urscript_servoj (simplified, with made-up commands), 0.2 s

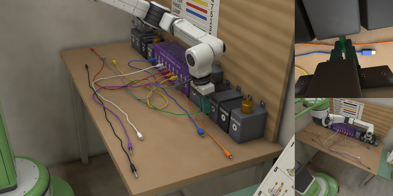R joints 4 64 90 75 -54 -82 -83, 720 -387 902, 18 0 -98, 1 -100 0, 12. Torso joints 551. Base. Camera 121 -1336 1553, 32 82 -48, 93 -37 -2
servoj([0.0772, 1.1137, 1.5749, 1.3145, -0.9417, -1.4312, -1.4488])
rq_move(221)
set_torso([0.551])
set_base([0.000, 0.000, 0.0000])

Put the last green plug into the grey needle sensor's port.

servoj([0.0806, 1.1173, 1.5678, 1.2908, -0.9386, -1.4229, -1.4295])
rq_move(255)
set_base([0.000, 0.000, -0.0001])
